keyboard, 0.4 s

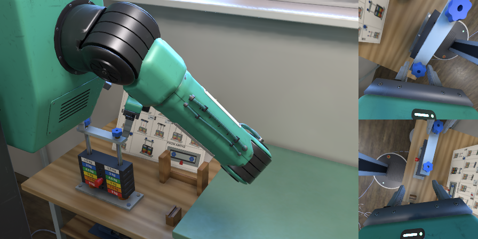R -161 579 1017, -31 94 16, 10 -13 99, 75. L -329 641 1138, 0 100 0, -18 0 -98, 48. Base. Camera 920, -1 48 87, 100 1 0

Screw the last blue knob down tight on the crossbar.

L> d1 s1 q47
